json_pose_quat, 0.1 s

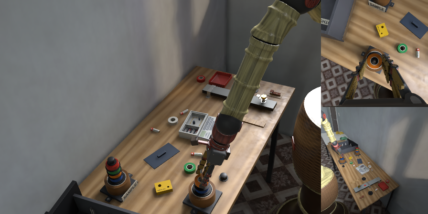R 561 255 128, 32 2 -95, 6 -100 0, 49. Base. Camera 489 1043 1082, 19 -77 -61, -98 -15 -11
{"arm": {"position": [0.561, 0.255, 0.128], "rotation": [0.006, -0.986, -0.028, -0.161], "gripper": 0.049}, "base": [0.000, 0.000, 0.000]}

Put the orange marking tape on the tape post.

{"arm": {"position": [0.560, 0.254, 0.123], "rotation": [0.006, -0.986, -0.028, -0.162], "gripper": 0.039}}
